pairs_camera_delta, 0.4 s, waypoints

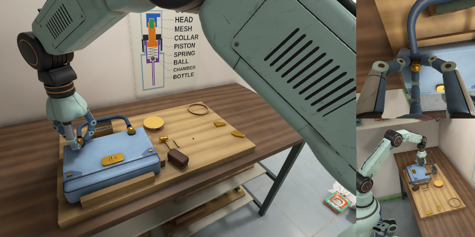R -285 63 525, -4 83 55, 98 14 -14, 26, tips 0 -21 146, 18 10 146, -19 10 146. Base. Camera 462, 4 -83 -56

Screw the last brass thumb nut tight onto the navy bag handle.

position x=+1 y=-5 z=-4 rotation rx=+2.2 ry=-40.0 rz=-26.7 grip=+1 thumb thumb_x=+0 thumb_y=+0 thumb_z=+0 index index_x=+0 index_y=+0 index_z=+1 middle middle_x=-1 middle_y=+0 middle_z=+0 | base forward=+0 left=+0 turn_left=+0.0
